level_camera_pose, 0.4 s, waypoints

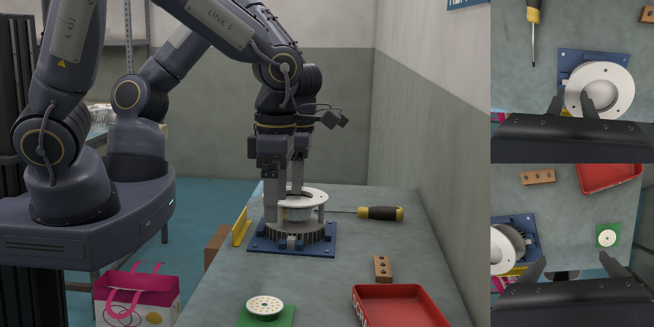R 50 274 830, 0 100 1, -19 1 -98, 105. L 111 318 1084, 0 100 0, -19 0 -98, 32. Base. Camera 415, 0 24 97, 100 0 0
R512568457500600501481501402105 L528580521500600500481500402032 B500500500

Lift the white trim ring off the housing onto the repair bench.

R513568457 L528576521500600500481500402028
